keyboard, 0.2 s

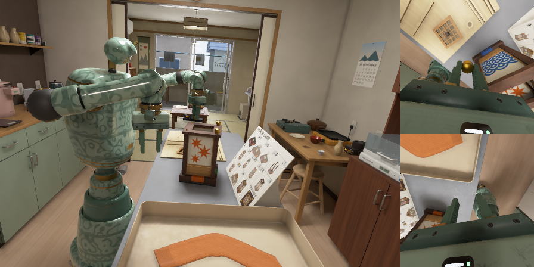R -144 285 702, 0 100 0, -93 0 -38, 40. L -4 294 1245, -1 100 1, 57 1 -82, 24. Base. Camera 1405, 2 30 95, 100 -7 0

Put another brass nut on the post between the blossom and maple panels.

L> a7 r21 s48 q16 x10
